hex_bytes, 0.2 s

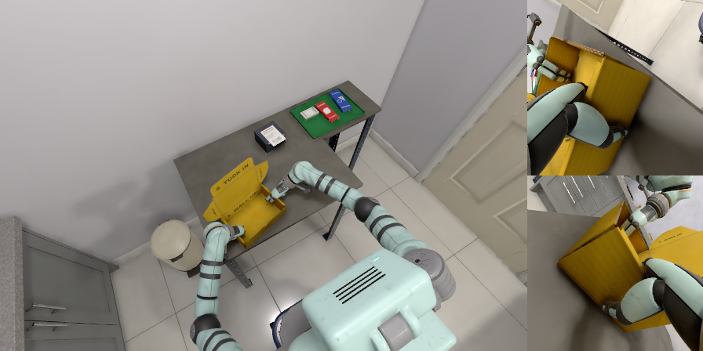R -31 1032 511, -33 94 6, -79 -23 -57, 4, tips 12 33 103, 16 49 104, 4 51 104. L -193 1032 350, -33 94 12, -82 -22 -53, 4, tips 12 -33 103, 17 -50 104, 3 -48 104. Base. Camera 1852, -6 85 53, 100 7 0

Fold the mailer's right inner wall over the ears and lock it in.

8097F781F800800800FEC7F97BF8207FE82880D7FC80C80E800800800800800800FFF800800800800800800800800800800800800
